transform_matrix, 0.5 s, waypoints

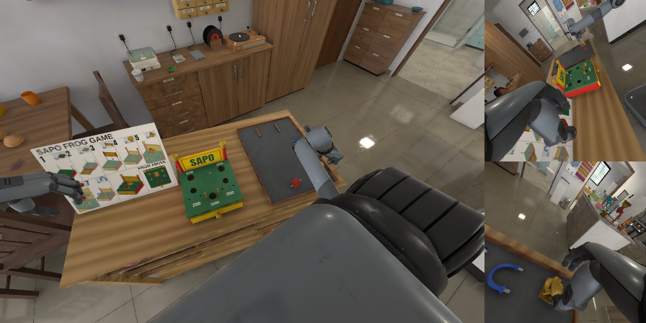R 298 -612 949, 1 -1 -100, -40 -91 0, 61, tips 17 8 123, 27 85 125, 6 86 125, -13 40 66. L 515 256 1157, -2 0 -100, -17 98 0, 35, tips 17 -21 123, 26 -72 125, 6 -73 124, -15 -73 121. Base. Head -33 54. Camera 111 -40 1596, 49 -32 -81, -55 -84 0
right matrix: 0.915 -0.404 0.007 0.298 -0.404 -0.915 -0.008 -0.612 0.009 0.004 -1.000 0.949; gripper: 0.061; thumb: 0.017 0.008 0.123; index: 0.027 0.085 0.125; middle: 0.006 0.086 0.125; ring: -0.013 0.040 0.066
left matrix: -0.985 -0.173 -0.018 0.515 -0.173 0.985 -0.003 0.256 0.018 0.000 -1.000 1.157; gripper: 0.035; thumb: 0.017 -0.021 0.123; index: 0.026 -0.072 0.125; middle: 0.006 -0.073 0.124; ring: -0.015 -0.073 0.121
base: 0.000 0.000 0.000
head: -0.579 0.945

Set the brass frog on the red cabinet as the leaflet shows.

right matrix: 0.918 -0.397 0.008 0.297 -0.397 -0.918 -0.015 -0.610 0.013 0.011 -1.000 0.914; gripper: 0.044; thumb: 0.017 0.017 0.123; index: 0.027 0.076 0.125; middle: 0.006 0.076 0.125
left matrix: -0.985 -0.173 -0.018 0.515 -0.173 0.985 -0.004 0.256 0.018 0.000 -1.000 1.157; ring: -0.015 -0.072 0.121
head: -0.578 0.945
